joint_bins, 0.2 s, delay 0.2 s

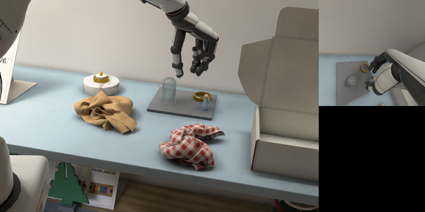R joints 32 41 78 -39 36 39, 689 -443 129, 0 1 -100, 52 -85 -1, 42, tips 21 35 176, 34 98 178, 9 99 178, -14 57 93, -30 55 84. Torso joints 549. Camera -462 -235 531, 91 -10 -41, -8 -99 6

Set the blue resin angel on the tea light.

133 134 126 128 123 130 81 128 128 128 128 128 128 128 128 128 128 128 128 128 128 128 128
